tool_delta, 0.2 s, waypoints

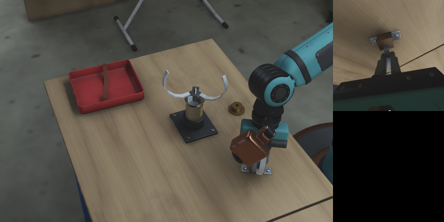R 230 939 758, -4 95 -30, 99 0 -13, 11. Camera 988, 0 70 71, 100 0 0

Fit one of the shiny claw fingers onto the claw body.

R478490434513499542489
